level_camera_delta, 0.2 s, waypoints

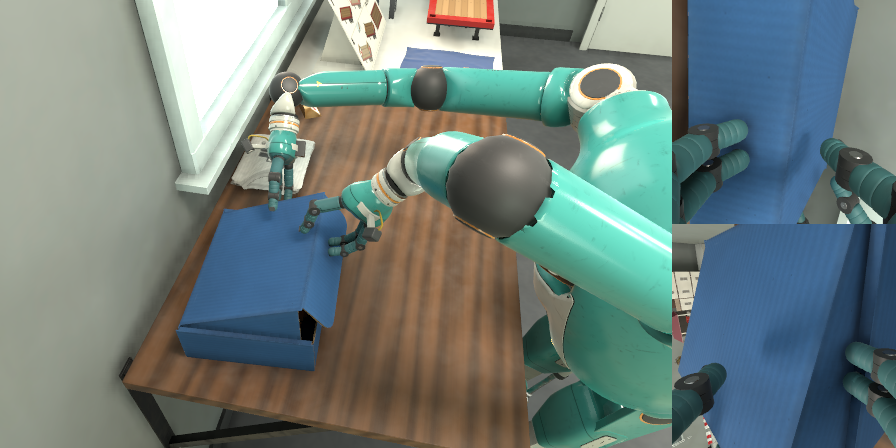R -108 683 709, -7 64 -76, 5 77 64, 82, tips 0 -50 146, 12 50 147, -12 50 147. L -18 645 594, -68 73 1, -73 -68 1, 50, tips 0 34 146, 12 -33 147, -12 -32 146. Base. Camera 825, 1 72 70, 100 -1 0

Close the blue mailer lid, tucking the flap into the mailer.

R501506500500500499506t500500500i500505500m500506499 L496496501500500480503t500501500i500498500m500497500 B500500500
